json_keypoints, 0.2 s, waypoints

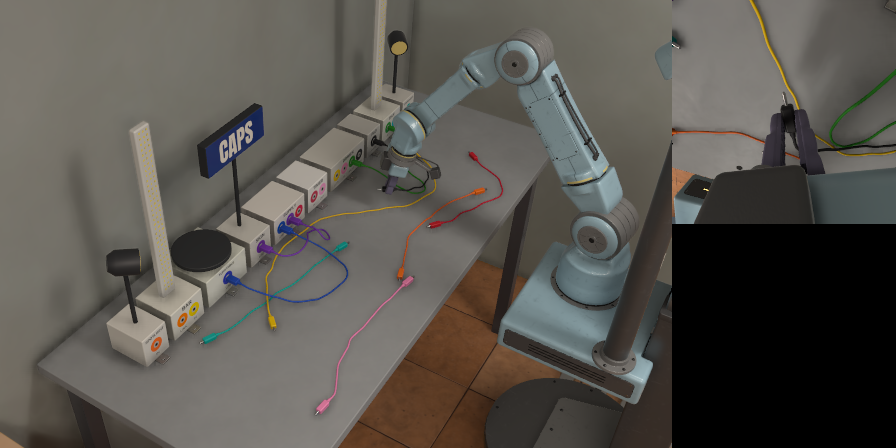R 576 20 76, 21 14 -97, 55 -83 0, 11. Base. Camera -167 1444 1286, 41 -65 -64, -84 -54 1
{"arm": {"points": [551.3, 3.4, 192.1, 567.3, 33.3, 75.9, 584.6, 7.0, 75.8]}, "base": [0.0, 0.0, 0.000]}

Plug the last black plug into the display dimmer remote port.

{"arm": {"points": [569.8, -15.4, 192.1, 593.1, 5.5, 75.8, 601.3, -12.7, 75.9]}, "base": [0.0, -0.1, 0.000]}
